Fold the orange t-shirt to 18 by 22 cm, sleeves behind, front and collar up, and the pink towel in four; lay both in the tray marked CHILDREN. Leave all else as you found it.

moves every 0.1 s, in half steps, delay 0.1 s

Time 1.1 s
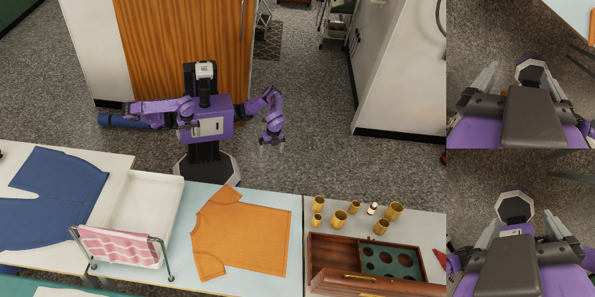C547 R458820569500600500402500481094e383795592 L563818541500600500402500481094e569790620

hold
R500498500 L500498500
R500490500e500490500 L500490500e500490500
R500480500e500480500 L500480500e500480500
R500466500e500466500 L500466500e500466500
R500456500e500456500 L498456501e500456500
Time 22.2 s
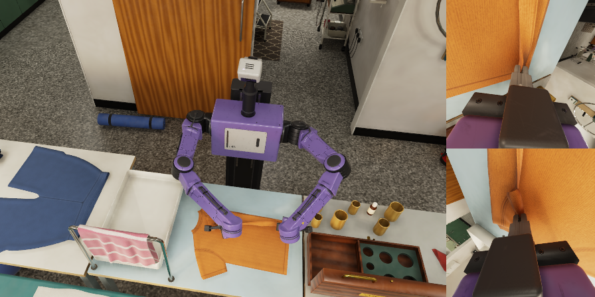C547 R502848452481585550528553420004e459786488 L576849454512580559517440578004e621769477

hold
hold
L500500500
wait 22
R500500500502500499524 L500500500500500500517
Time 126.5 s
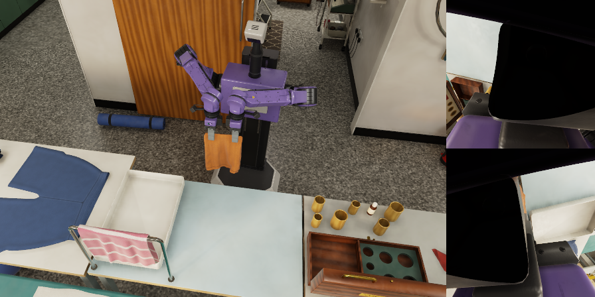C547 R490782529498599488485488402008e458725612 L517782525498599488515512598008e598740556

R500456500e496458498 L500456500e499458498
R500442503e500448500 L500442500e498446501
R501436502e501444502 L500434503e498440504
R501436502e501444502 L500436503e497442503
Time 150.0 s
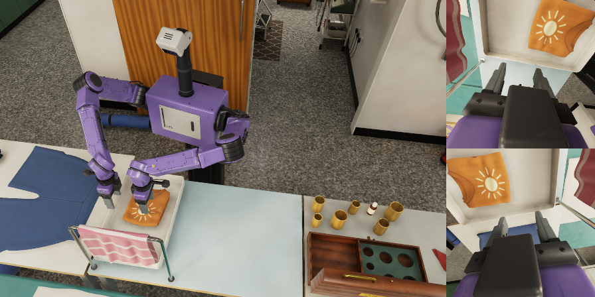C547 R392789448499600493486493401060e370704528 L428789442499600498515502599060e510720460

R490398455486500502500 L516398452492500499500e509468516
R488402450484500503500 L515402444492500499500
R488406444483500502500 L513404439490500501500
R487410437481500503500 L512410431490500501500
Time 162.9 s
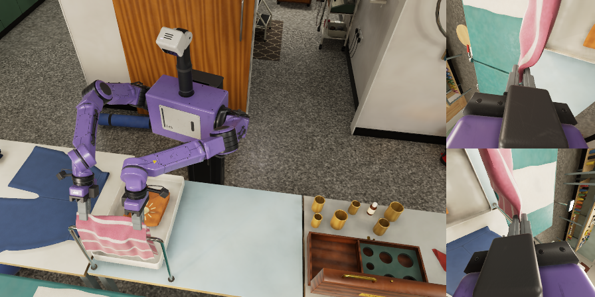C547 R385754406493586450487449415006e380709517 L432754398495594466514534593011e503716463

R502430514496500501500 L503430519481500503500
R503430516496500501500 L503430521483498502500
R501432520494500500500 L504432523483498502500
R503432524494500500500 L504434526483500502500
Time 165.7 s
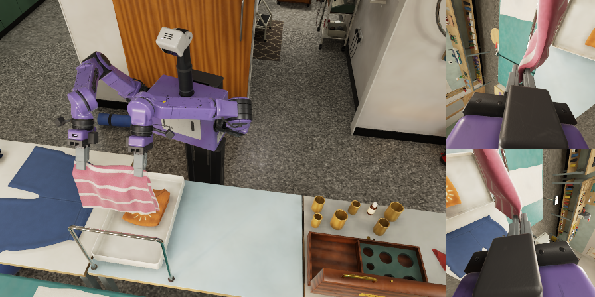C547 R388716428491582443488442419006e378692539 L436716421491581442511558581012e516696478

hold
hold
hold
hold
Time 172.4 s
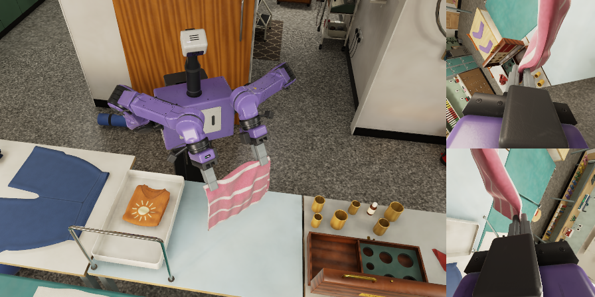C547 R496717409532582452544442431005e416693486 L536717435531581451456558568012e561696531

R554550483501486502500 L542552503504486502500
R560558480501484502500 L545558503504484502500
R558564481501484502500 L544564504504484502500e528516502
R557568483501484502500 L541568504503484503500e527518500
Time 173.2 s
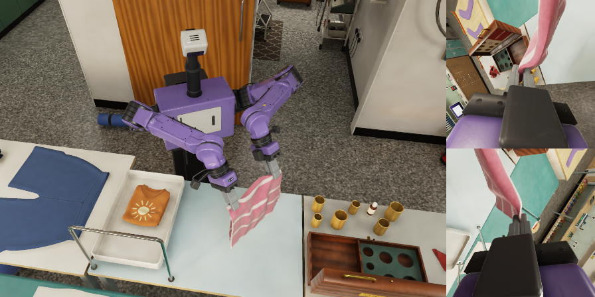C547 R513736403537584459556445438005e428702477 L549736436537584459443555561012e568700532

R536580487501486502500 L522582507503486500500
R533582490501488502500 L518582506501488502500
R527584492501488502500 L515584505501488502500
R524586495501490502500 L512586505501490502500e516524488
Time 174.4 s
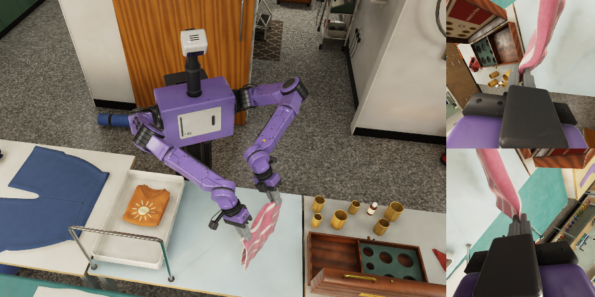C547 R525780400541585468567448447005e436719466 L556780438541585468433552553011e574711525

R476584518 L476584518e497520479
R470580523 L470580523e493518477
R464576526 L463578527e490516477
R458572531 L460572530499500498500e486514475
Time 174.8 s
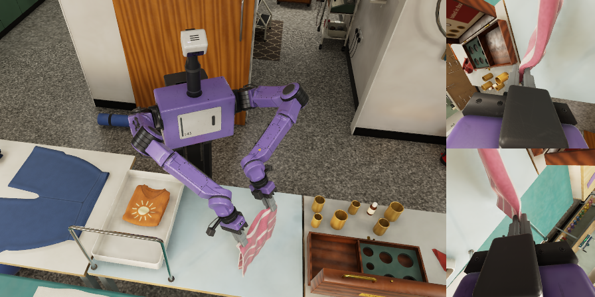C547 R521796403541585468567448447005e433720465 L552796441541585468433552553011e573715521

R453566538499500498500 L453566538497500497500
R449558542497500497500e475474508 L449556542
R449546542496500495500 L449546542496500495500
R451534538496498495500 L453534538
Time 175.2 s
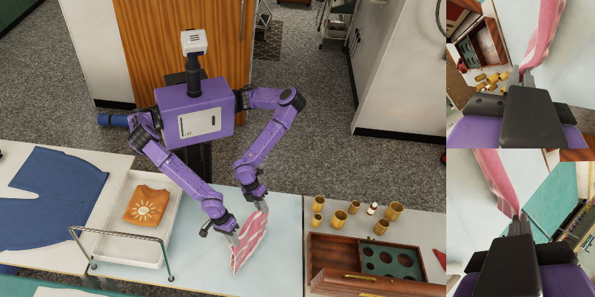C547 R514807409542584467566446448005e430716466 L544807447542584467434554552011e569716516

R461524531497498497500 L462524530496500495500
R470516523 L470516523
R483508514499500498500
L492504507
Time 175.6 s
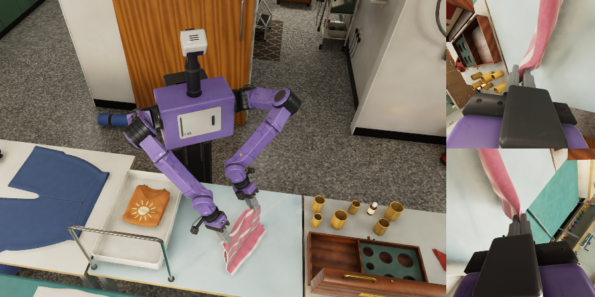C547 R507811414544583466565444449005e429712469 L538812452544583465435556551011e565715514

hold
hold
hold
hold
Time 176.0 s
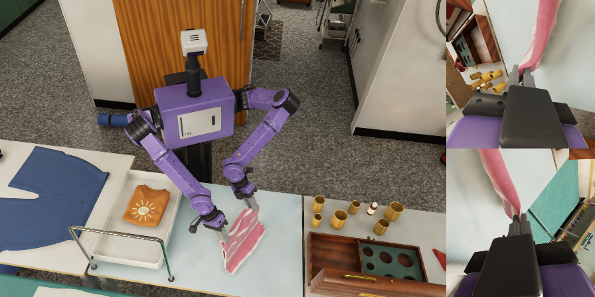C547 R507812414544583465565444449005e429711469 L537812453544583465435556551011e565715514

R500500500
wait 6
R495504504499500498500 L494504505499500498500
R489510509 L487510509
R480518517497500497500 L478518517497500497500e481506484
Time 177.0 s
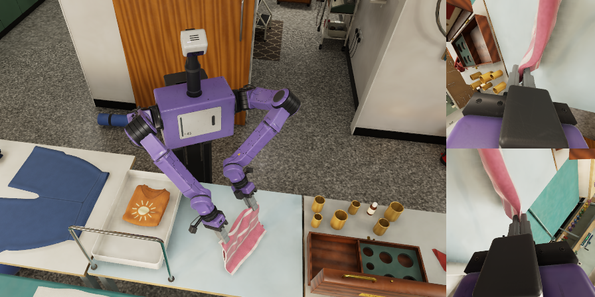C547 R506812415544582465565443449005e430711470 L537812453544582465435557551011e564715513

R472524522496498495500 L472524522496500495500e474508480
R465530527495498494500 L465530527496500495500
R461534528 L462532530495500494500
R460536530496500495500 L461536531496500493500
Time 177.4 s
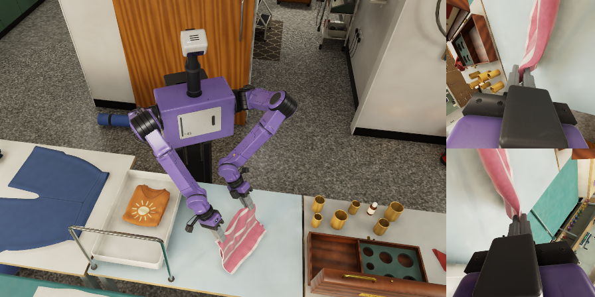C547 R502817419547581464563441450005e438707476 L532816457546581463437559550011e558716510

R460538530495500494500 L459538533
R460540530495500494500e566506536 L458540531498500494500
R458538528493500495500e544512520 L460540530496500495500
R458538528493500495500e524516503 L461540531495500494500
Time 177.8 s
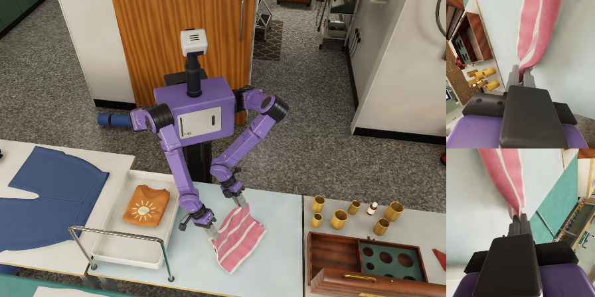C547 R495823424549578462562438452005e448707482 L525823462549578461439562549011e549718505

R460540530495500494500e512518492 L461540531495500494500
R460542530495500494500e503522482 L461540531495500494500
R461542528495500494500e496524474 L462542530495500494500
R464542529493502492500e488528468 L464542529495500494500e443536478
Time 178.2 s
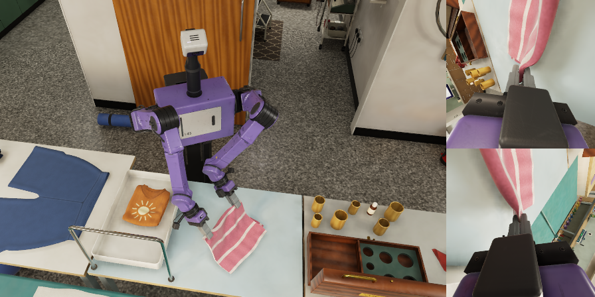C547 R488830429552575459560434454005e449711479 L518830467552575459441566546012e538722501

R464544529e484530463 L462542530496500495500e455548478
R462544530495500494500e476534460 L461542528496500495500e468558478
R461544528495500494500e473536457 L461544528496500495500e476566478
R461544528e480540462 L464544529e480570480
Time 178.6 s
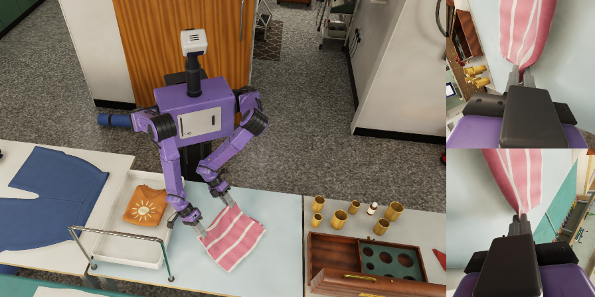C547 R483836433554573457557431455005e447715475 L513836471554573457443569545012e533728498

R464544529498500494500 L464544529496502495500e484574482
R468540528 L467540526e488570486
R473536524497500497500 L470536523e494566490
R478528517 L478526517499500498500e495552494
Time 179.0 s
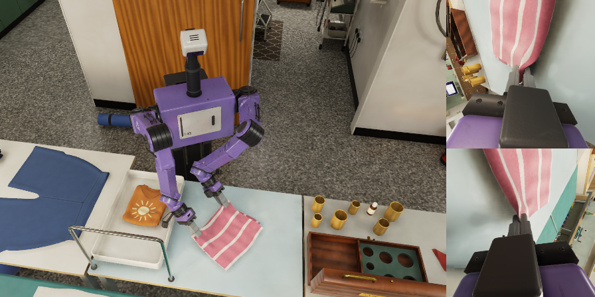C547 R477844438556570456555429456005e444721469 L507844476556570456445571544012e530740495

R483520514 L483520514e502542496
R491512508
L495506504
hold
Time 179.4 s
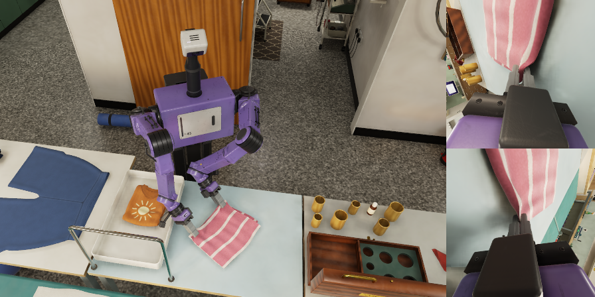C547 R473848440556570455555428457005e445725467 L504848479556570455445572543012e529748494

hold
hold
R500500500500500500521 L498500501500500500517
hold
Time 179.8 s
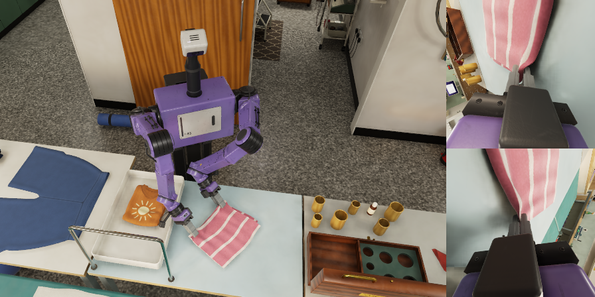C547 R473848440556570455555428457023e445726467 L504848479556570455445572543026e529749494

hold
hold
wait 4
R495496504 L498496504e503506500
R491490508 L494492508e510506499
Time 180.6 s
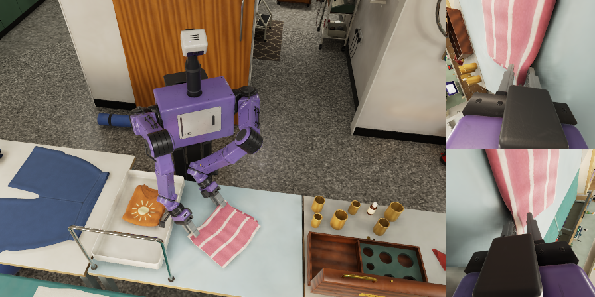C547 R473848440556570455555428457026e445726467 L503848479556570455445572543029e529749494

R485484513 L486484512e513512499
R482478516 L482478516e513512499
R480472517 L482472516e516510500
R482464516500502500500 L485466513502502499500
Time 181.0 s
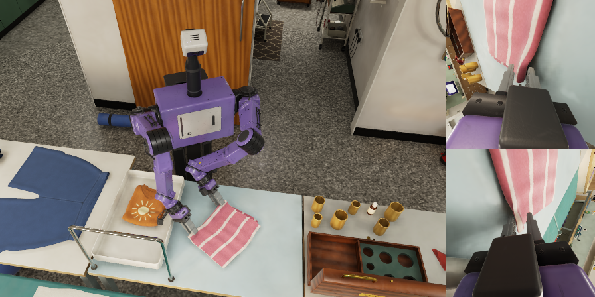C547 R471845443556570455555428457026e444724468 L501845481556570455445572543029e531750494

R486460512503504503500 L492460507503504503500e525486502
R491458508505508506500 L502458499505508506500
R494458505511512509500 L509458492509512511500e559466507
R494460505512514514500 L514460488512514514500
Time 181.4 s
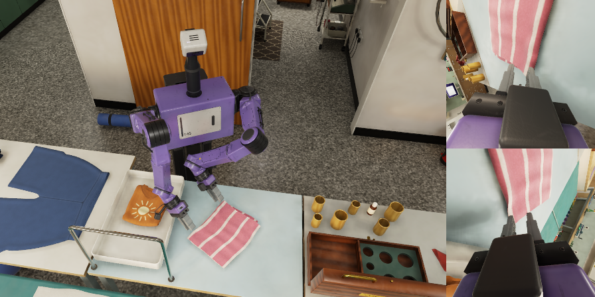C547 R468839444553572455555430454026e443717471 L500839482553572455445570546029e535749494

R497466505513516515500 L516468488512514514500
R497474505512514514500 L515474487512514514500
R498480504512512511500 L514480488511512509500
R497486503509510508500 L511486491509510508500
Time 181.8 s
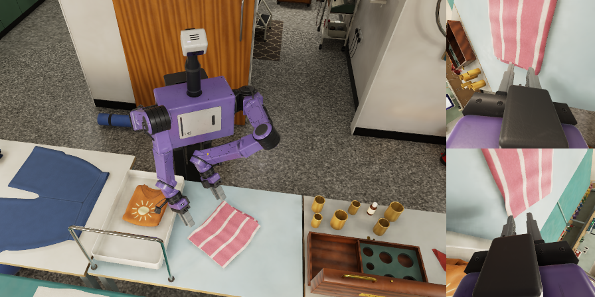C547 R468833445544579456556438444026e443707478 L502833480544579457444561556029e547744496

L506492495
hold
R500498500
hold
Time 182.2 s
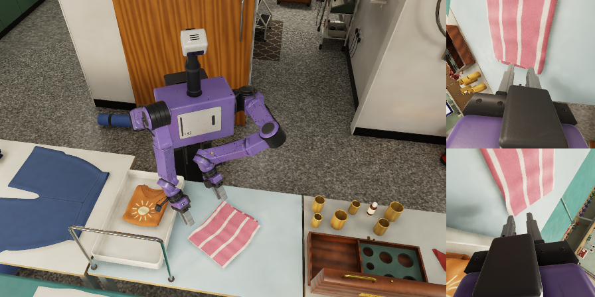C547 R467832445540581458555442441026e443704481 L503832479540581458445558560029e553744498

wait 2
Re481500490
Re451500474
Re421504460
Re405508455 L499500498
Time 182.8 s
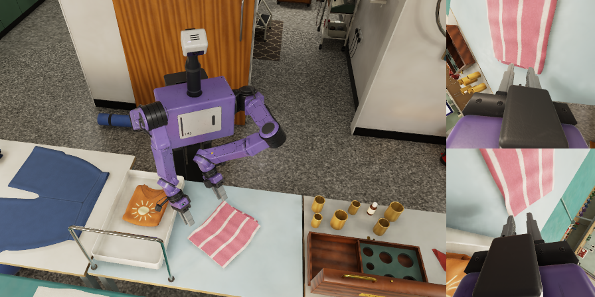C547 R467832446540581457555442441026e440704480 L504832479540581458445558559029e553744498

R500500500e401514456
Re402520458
Re403526462
Re405532466
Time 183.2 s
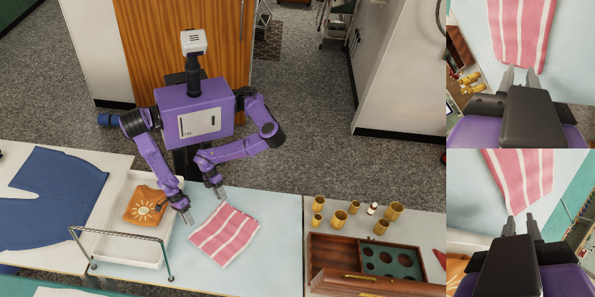C547 R467832446540581457555442440026e424706473 L503832479540581458445558560029e553744498

R500500500500500500536e406538471 L500500500500500500534
R500498500501504502500e440524483 L505498496501504502500
R501496502504508505500e486502499 L511494491504508505500
R504492505508514506500 L520492483507516508500
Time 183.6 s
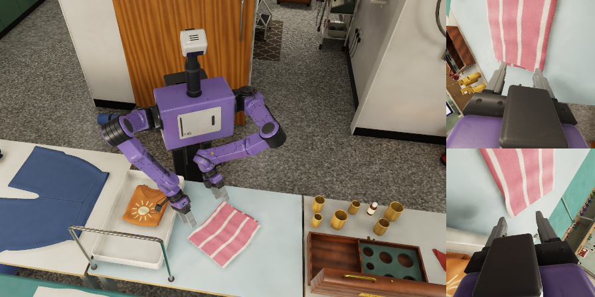C547 R467832445538582457555443439062e409711468 L504831478539582458445557561063e555744498

R507490508511522509500 L527490476511522509500
R508488509515528511500 L532490467515530511500
R508488509516534512500 L533490461516534512500e593518552
R508490512519536513500 L533490456519536513500e591520556
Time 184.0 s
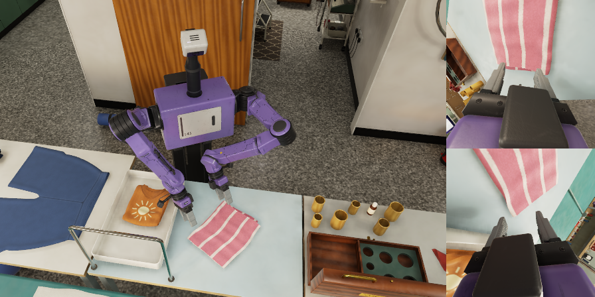C547 R468830447527587459548451427062e420705473 L509830473528587459452549573063e568745504

R510492515518538511500 L534492454518538511500
R513492518519538510500 L533492453516538510500
R514494517518540508500e609476580 L529496454518540508500
R514496517519538507500e598484576 L526494454517538507500
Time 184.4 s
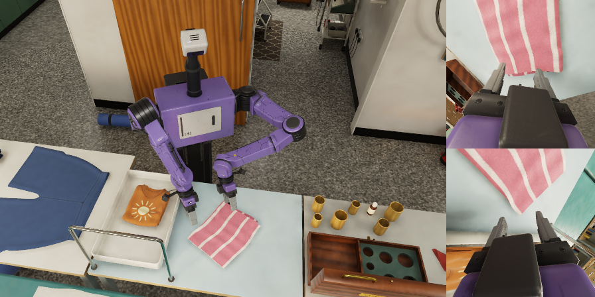C547 R470829449515592463535461415062e432700480 L513829466515592464465539585063e578747511

R517498514517536504500e555496542 L521496458515536505500
R519498513515534503500 L520496459515536505500
R522500516517536501500e455516451 L516500457517536504500
R520502517518540503500e431528427 L514500456515538503500
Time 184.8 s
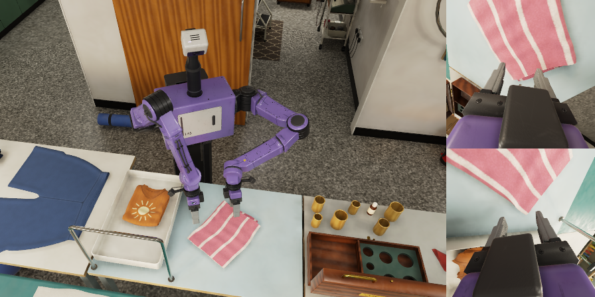C547 R473828451505595470517469406062e443699488 L517828459505596471484529594063e583749515

R521502519520542501500e438536429 L512502455516540500500
R523504517517542501500e461534446 L512502455514542501500
R527504519516540500500e485528465 L509504458514542501500
R529506518514540498500 L507506459513542499500
